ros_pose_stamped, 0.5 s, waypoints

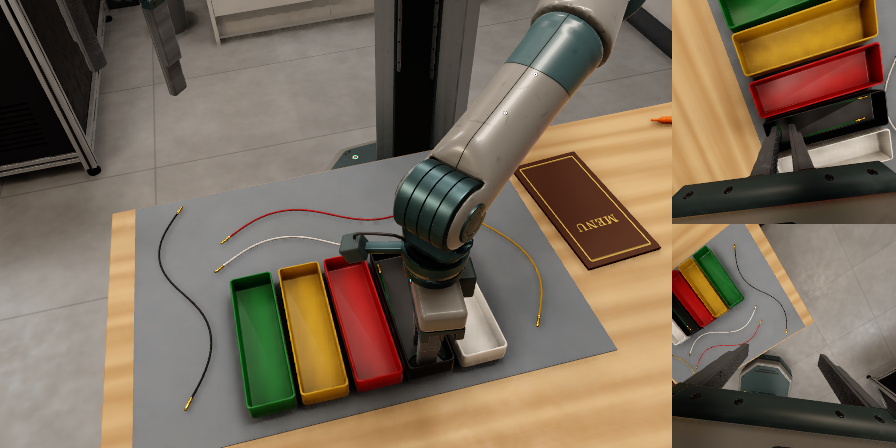R 716 -93 270, 0 0 -100, 0 -100 0, 128. L 795 360 24, 1 0 -100, -85 -53 -1, 18. Camera 1163 471 680, -57 -35 -74, -47 88 -6
right_pose: {position: {x: 0.7163, y: -0.0933, z: 0.2699}, orientation: {x: 1.000, y: 0.000, z: -0.001, w: 0.001}}
right_gripper: {position: 0.1280}
left_pose: {position: {x: 0.7946, y: 0.3595, z: 0.0242}, orientation: {x: -0.876, y: 0.482, z: -0.004, w: 0.003}}
left_gripper: {position: 0.0182}

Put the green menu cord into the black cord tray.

right_pose: {position: {x: 0.7164, y: -0.0932, z: 0.2700}, orientation: {x: 1.000, y: 0.000, z: -0.001, w: 0.000}}
left_pose: {position: {x: 0.7848, y: 0.3581, z: 0.0962}, orientation: {x: -0.876, y: 0.482, z: -0.003, w: 0.002}}
left_gripper: {position: 0.0582}
